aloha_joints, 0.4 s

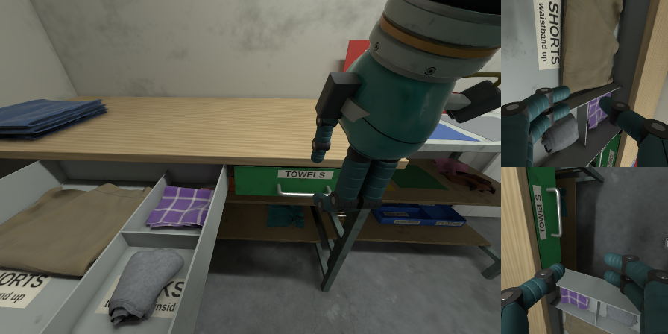R joints 117 49 -115 134 58 -59 -62, 389 -97 920, 42 3 -91, -91 -2 -42, 46, tips 0 -32 145, 12 31 146, -12 31 146. L joints -36 93 -5 143 -6 -41 -89, 300 377 855, 71 -3 -70, 70 -3 71, 34, tips 0 26 145, 12 -25 147, -12 -25 147. Torso joints 480. Base. Head 0 33. Camera 197 0 1055, 84 0 -54, 0 -100 0
[-0.631, 1.617, -0.093, 2.489, -0.108, -0.712, -1.549, 0.27, 0.000, 0.026, 0.145, 0.012, -0.025, 0.147, -0.012, -0.025, 0.147, 2.049, 0.848, -2.015, 2.333, 1.019, -1.027, -1.079, 0.36, 0.000, -0.032, 0.145, 0.012, 0.031, 0.146, -0.012, 0.031, 0.146, 0.480, 0.000, 0.000, 0.000, 0.000, 0.576]

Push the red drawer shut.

[-0.985, 1.617, -0.006, 2.509, -0.657, -0.733, -1.183, 0.28, 0.000, 0.027, 0.145, 0.012, -0.025, 0.147, -0.012, -0.025, 0.147, 2.051, 0.848, -2.015, 2.333, 1.020, -1.027, -1.079, 0.36, 0.000, -0.032, 0.145, 0.012, 0.031, 0.146, -0.012, 0.032, 0.146, 0.480, 0.000, 0.000, 0.000, 0.000, 0.576]
